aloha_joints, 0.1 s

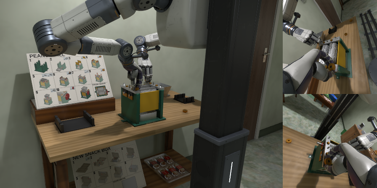R joints 70 21 -94 69 110 -89 -116, 480 -82 979, 0 0 -100, -95 32 0, 20, tips 14 27 124, 24 62 126, 6 63 125, -10 40 60, -21 40 54. L joints 48 50 -88 129 34 -51 28, 355 70 980, 0 1 -100, -52 85 1, 20, tips 14 -29 124, 24 -64 125, 6 -63 125, -10 -41 59, -22 -41 53. Torso joints 877. Base. Camera -586 644 1261, 81 -52 -28, -54 -84 1
[0.846, 0.879, -1.532, 2.248, 0.590, -0.882, 0.493, 0.20, 0.014, -0.029, 0.124, 0.024, -0.064, 0.125, 0.006, -0.063, 0.125, -0.010, -0.041, 0.059, -0.022, -0.041, 0.053, 1.230, 0.362, -1.633, 1.209, 1.927, -1.555, -2.020, 0.21, 0.014, 0.027, 0.124, 0.024, 0.062, 0.126, 0.006, 0.063, 0.125, -0.010, 0.040, 0.060, -0.021, 0.040, 0.054, 0.877, 0.000, 0.000, 0.000]

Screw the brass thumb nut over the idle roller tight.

[1.069, 0.880, -1.706, 2.146, 1.058, -0.682, -0.088, 0.05, 0.016, -0.047, 0.118, 0.023, -0.054, 0.122, 0.006, -0.056, 0.122, -0.010, -0.041, 0.057, -0.021, -0.041, 0.052, 1.195, 0.488, -1.588, 1.332, 1.951, -1.343, -1.700, 0.05, 0.018, 0.045, 0.119, 0.022, 0.050, 0.122, 0.005, 0.056, 0.122, -0.010, 0.041, 0.057, -0.021, 0.040, 0.053, 0.876, 0.000, 0.000, 0.000]
